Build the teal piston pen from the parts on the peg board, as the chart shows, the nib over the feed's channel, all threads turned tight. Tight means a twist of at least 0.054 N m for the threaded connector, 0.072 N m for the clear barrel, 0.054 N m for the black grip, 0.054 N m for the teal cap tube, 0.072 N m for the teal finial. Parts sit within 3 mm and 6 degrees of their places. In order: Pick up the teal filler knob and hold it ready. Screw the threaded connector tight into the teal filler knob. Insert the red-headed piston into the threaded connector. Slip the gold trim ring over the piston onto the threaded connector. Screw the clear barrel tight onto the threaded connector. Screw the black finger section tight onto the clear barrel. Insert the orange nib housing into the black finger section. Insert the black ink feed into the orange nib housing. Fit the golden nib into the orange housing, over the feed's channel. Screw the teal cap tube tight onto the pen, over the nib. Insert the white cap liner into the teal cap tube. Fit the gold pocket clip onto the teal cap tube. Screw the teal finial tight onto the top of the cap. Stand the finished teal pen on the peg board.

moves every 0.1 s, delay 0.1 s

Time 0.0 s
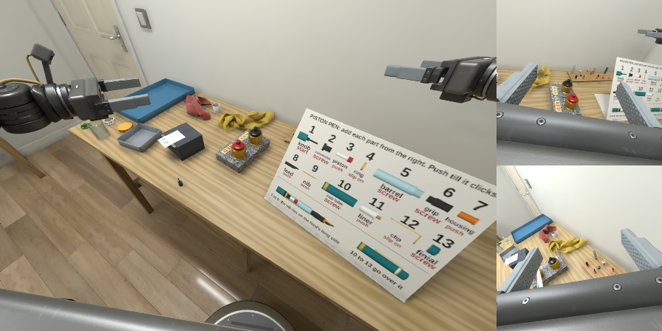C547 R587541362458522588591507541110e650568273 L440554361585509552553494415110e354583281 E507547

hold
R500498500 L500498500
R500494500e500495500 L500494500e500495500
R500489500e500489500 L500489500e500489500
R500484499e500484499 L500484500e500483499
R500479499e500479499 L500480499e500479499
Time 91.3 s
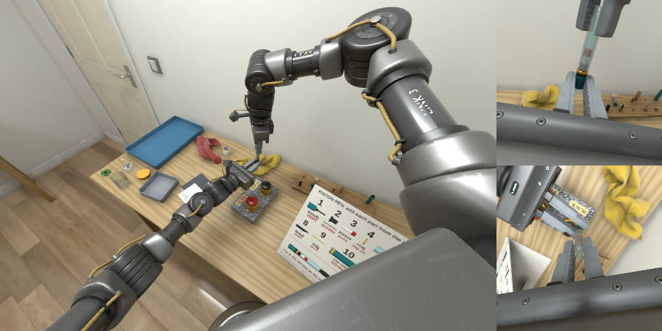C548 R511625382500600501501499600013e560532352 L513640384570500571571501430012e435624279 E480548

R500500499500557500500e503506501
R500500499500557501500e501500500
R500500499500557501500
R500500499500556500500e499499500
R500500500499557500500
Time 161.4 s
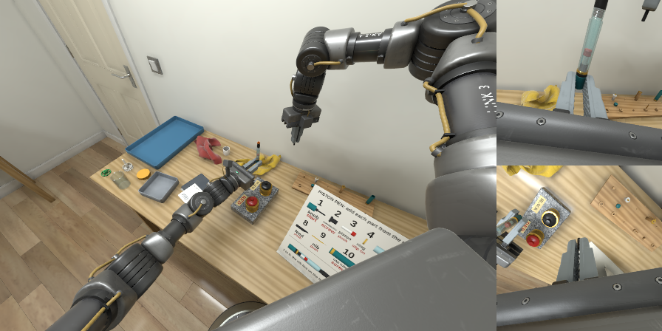C548 R540611383500600500593500536004e586525346 L513640384570500571571500430012e435624279 E480548

R463484499500482500500
R460487499500481500500
R459490499500481500500e463490502
R458492499500482501500e462489500
R461494499500483501500e465494500
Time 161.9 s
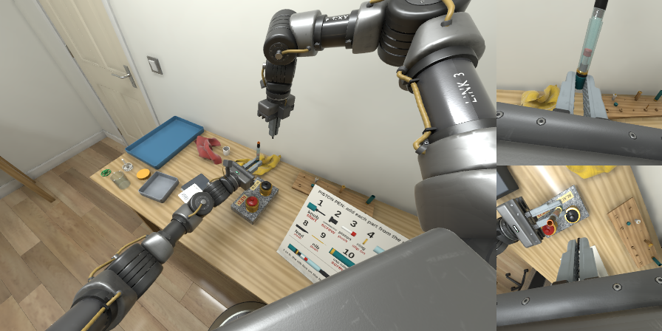C548 R519605382500600500576500565004e567519347 L513640384570500571571500430012e435624279 E480548

R473503499500484500500
R487513499500488500500
R496511500500493501500
R500505500
hold
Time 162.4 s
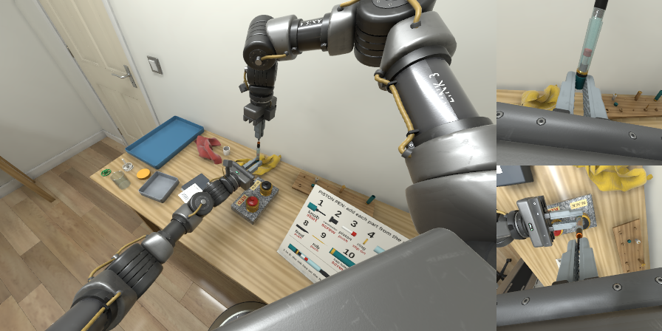C548 R511608382500600500562500578004e560520348 L513640383570500571571500430012e435624279 E480548

hold
hold
hold
R500502500501500499500
R501503500501500498500
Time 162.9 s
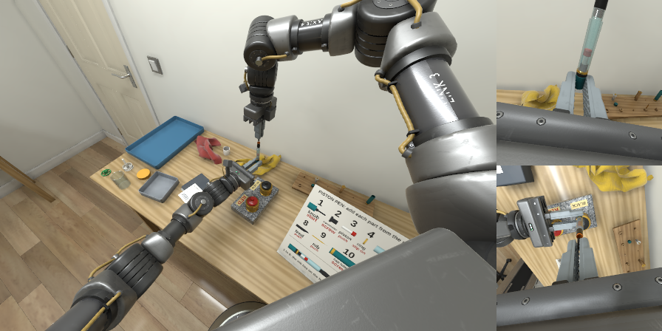C548 R511608382500600500563500578004e560521348 L513640384570500571571500430012e435624279 E480548

R500504500
R499504500
R500503500
R501503500
hold
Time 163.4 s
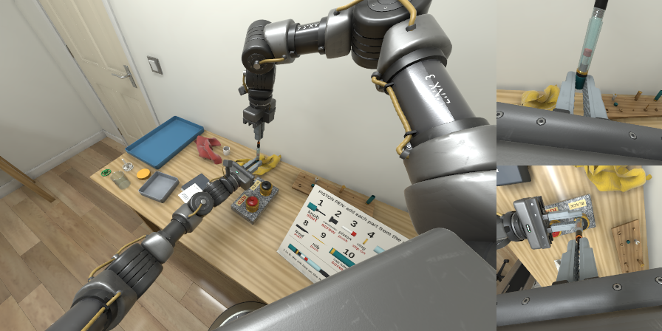C548 R511610382502600501562499578004e559521349 L513640384570500571571500430012e435624279 E480548

R500502500
hold
hold
hold
hold
R500503499
